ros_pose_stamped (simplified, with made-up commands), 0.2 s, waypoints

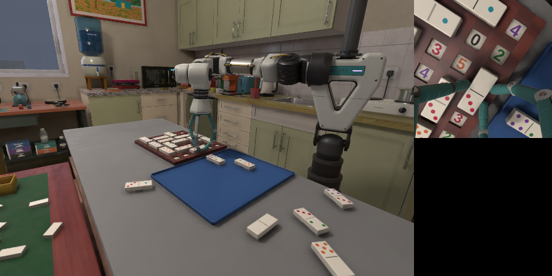R 368 -448 28, 0 0 -100, 21 98 0, 30, tips 0 -29 199, 14 11 198, -16 10 198. Base. Camera 1035 11 330, -80 -52 -30, -55 84 2
pose: {position: {x: 0.3683, y: -0.4481, z: 0.0284}, orientation: {x: -0.106, y: -0.994, z: 0.000, w: 0.001}}
gripper: {position: 0.0305}
thumb: {thumb_x: 0.0000, thumb_y: -0.0287, thumb_z: 0.1995}
index: {index_x: 0.0136, index_y: 0.0112, index_z: 0.1985}
middle: {middle_x: -0.0156, middle_y: 0.0101, middle_z: 0.1979}
base: {forward: 0.0000, left: 0.0000, turn_left: 0.000}

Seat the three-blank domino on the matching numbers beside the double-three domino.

pose: {position: {x: 0.3681, y: -0.4475, z: 0.0320}, orientation: {x: -0.106, y: -0.994, z: -0.001, w: 0.001}}
gripper: {position: 0.0329}
thumb: {thumb_x: 0.0000, thumb_y: -0.0307, thumb_z: 0.1995}
index: {index_x: 0.0156, index_y: 0.0112, index_z: 0.1985}
middle: {middle_x: -0.0176, middle_y: 0.0101, middle_z: 0.1979}
